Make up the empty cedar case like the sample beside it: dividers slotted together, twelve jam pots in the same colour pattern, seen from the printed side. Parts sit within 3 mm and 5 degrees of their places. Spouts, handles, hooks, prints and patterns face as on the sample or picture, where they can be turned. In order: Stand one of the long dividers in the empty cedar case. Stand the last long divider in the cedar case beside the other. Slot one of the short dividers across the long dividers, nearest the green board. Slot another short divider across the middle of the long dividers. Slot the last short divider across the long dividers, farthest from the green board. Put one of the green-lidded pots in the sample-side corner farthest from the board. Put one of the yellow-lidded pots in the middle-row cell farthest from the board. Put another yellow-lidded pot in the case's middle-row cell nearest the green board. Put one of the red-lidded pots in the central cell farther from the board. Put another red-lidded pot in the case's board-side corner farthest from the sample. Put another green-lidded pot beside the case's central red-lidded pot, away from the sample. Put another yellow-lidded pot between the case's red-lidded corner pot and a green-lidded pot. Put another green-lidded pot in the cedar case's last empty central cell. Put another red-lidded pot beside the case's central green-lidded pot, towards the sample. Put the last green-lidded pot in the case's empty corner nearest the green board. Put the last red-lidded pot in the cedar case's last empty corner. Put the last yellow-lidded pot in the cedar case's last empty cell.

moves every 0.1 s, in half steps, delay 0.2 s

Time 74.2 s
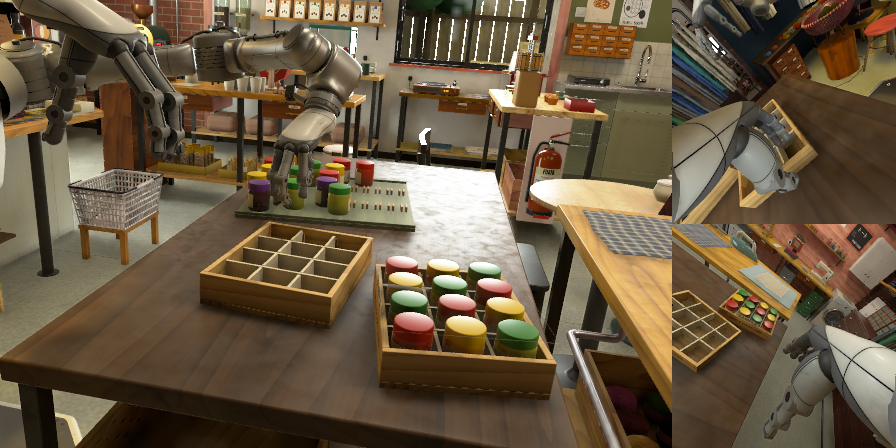C518 R448526391500600500598500480104t509490633i525612635m506613635r489613631e364514346 L486565491499600496542504591051t513483634i526415635m507415635r489457571e438515571

L497500616504506501500
L497498616504506501500e476500553
L496500614e474496552
L496498606502504499500e476498545
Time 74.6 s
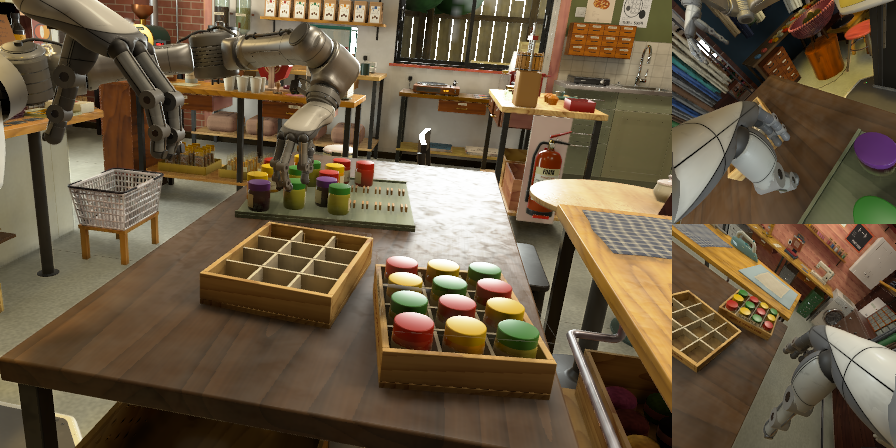C518 R448526391500600500598500480104t509490633i525612635m506613635r489613631e364514346 L486565515500600498546502589051t513483634i526415635m507415635r489457571e432515587

L498500590502504499500e481500533
L497500568
L499498544
L499498523
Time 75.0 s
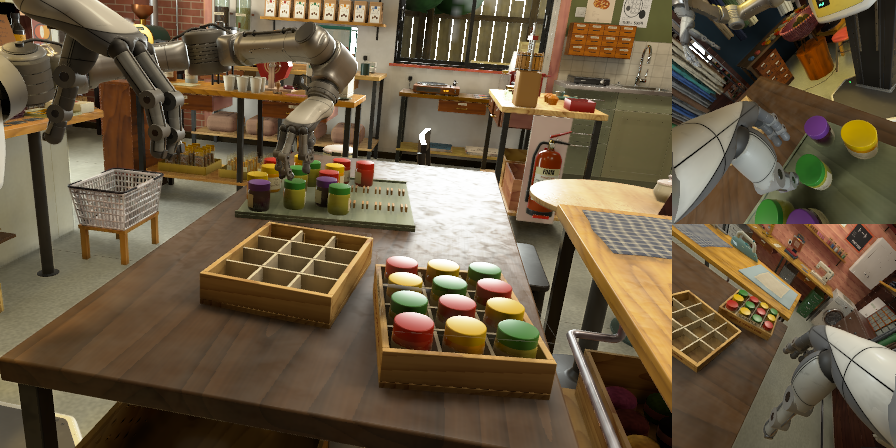C518 R448526391500600500598500480104t509490633i525612635m506613635r489613631e364514346 L485565536500600499549501587051t513483634i526415635m507415635r489457571e426514598

L498498509
hold
hold
L496506499
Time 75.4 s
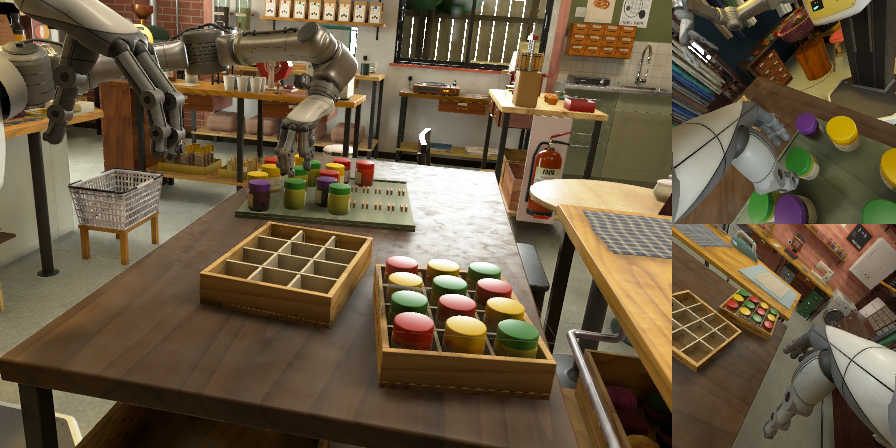C518 R448526391500600500598500480104t509490633i525612635m506613635r489613631e364514346 L485565540500600499549500587051t513483634i526415635m507415635r489457571e424514600

L496514499500502500500
L496524501
L498530501
L498526501
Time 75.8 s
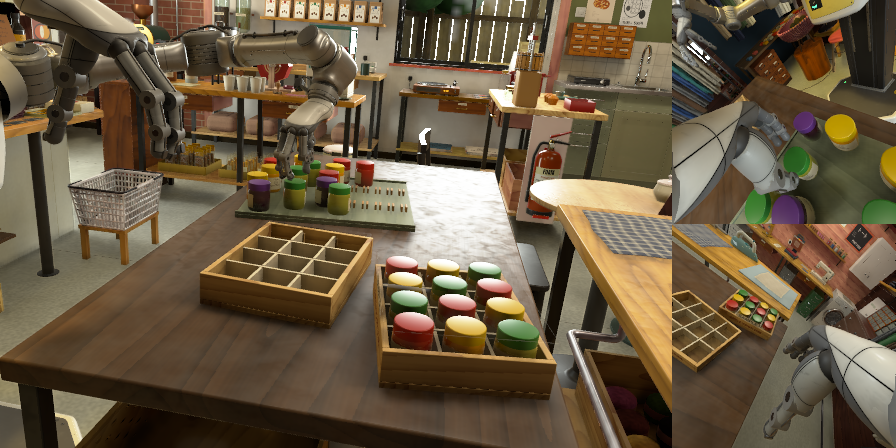C518 R448526391500600500598500480104t509490633i525612635m506613635r489613631e364514346 L485567540500600500550500587051t513483634i526415635m507415635r489457571e424514600

L498518501
hold
hold
hold
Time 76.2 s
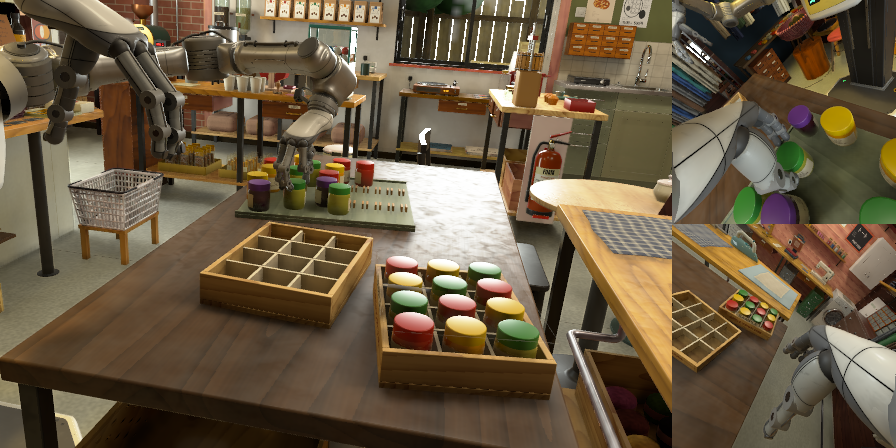C518 R448526391500600500598500480104t509490633i525612635m506613635r489613631e364514346 L485573540500600500550500587051t513483634i526415635m507415635r489457571e424517601

hold
Lt500497500i500502500m500502500
Lt501494500i500505500m500505500
Li500505500
Lt501495500i500505500m500505500
Lt500501500i500505500m500505500
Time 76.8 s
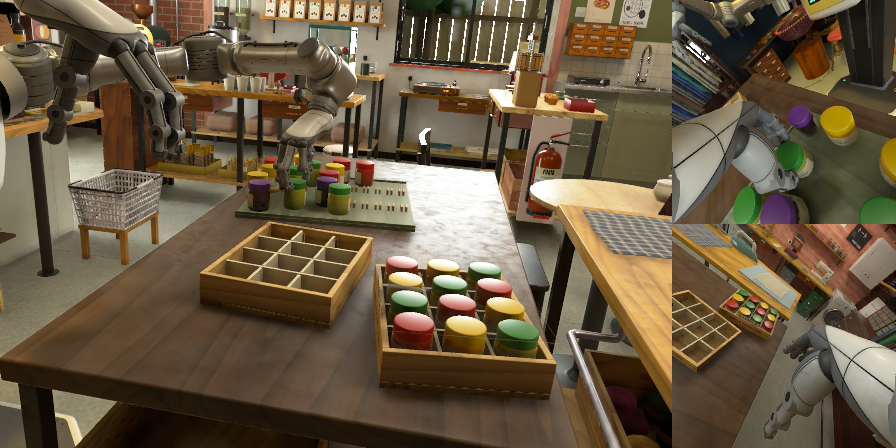C518 R448526391500600500598500480104t509490633i525612635m506613635r489613631e364514346 L485573540500600500550500587047t513480634i526417635m507418635r489457571e424517601

Li500505500m500505500
Li500499500m500505500
Li500498500m500505500
Lt500498500i500502500m500501500
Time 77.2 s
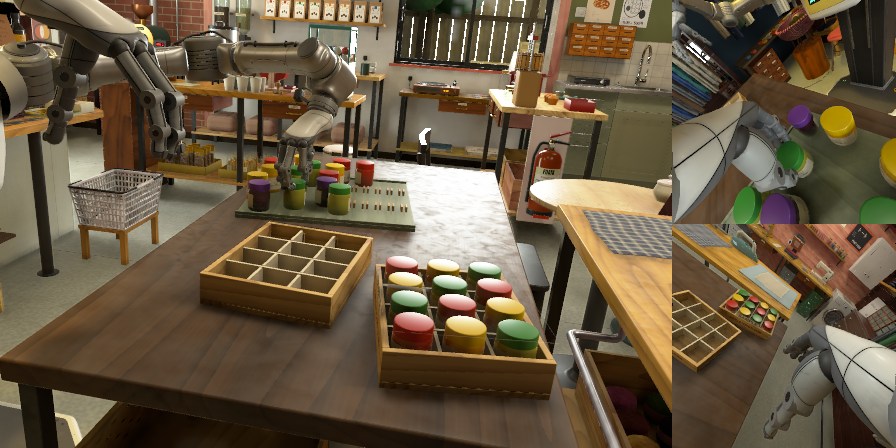C518 R448526391500600500598500480104t509490633i525612635m506613635r489613631e364514346 L485573540500600500550500587040t514480634i526423636m507424635r489457571e424517601

Lt501492499i499506499m500502499r500500499
Lt501488498i499507499m500503498r500500497
Lt501488498m500504498
Lt501487498i500506499m500505498r500500497
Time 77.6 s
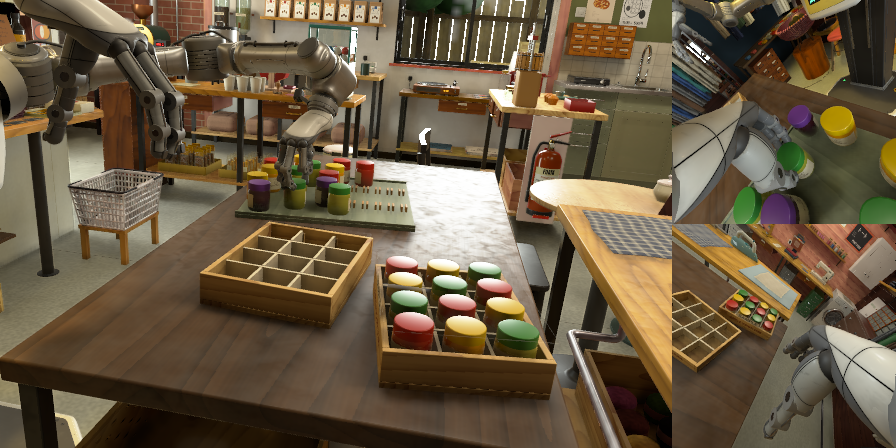C518 R448526391500600500598500480104t509490633i525612635m506613635r489613631e364514346 L485573540500600500550500587039t514480634i526424636m507426636r489457571e424517601

L496488499t501488498r500500497
L498476499t501488498r500500497
L499454496500496500500t500488498r500500497
L499436490500490500500t500488498r500499497e502470491
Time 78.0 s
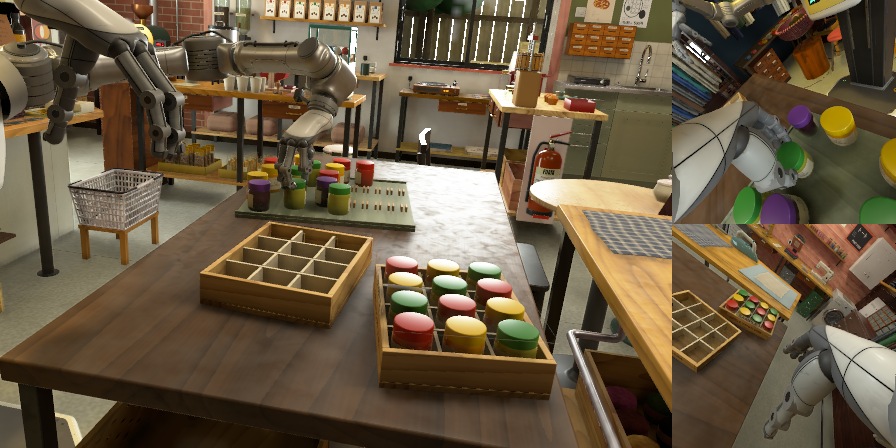C518 R448526391500600500598500480104t509490633i525612635m506613635r489613631e364514346 L485572540500600500550500587037t514478634i526424635m507426635r489457567e424517601

L498434480502480499500t501486497i499507498m499506498r500499497e498466494
L500444466500470500500t501485497i499508498m499507498r500499497e497472497
L502466451500464500500t501483497i498509498e502482493
L505482440500462500500t501483497r500499498e503488491
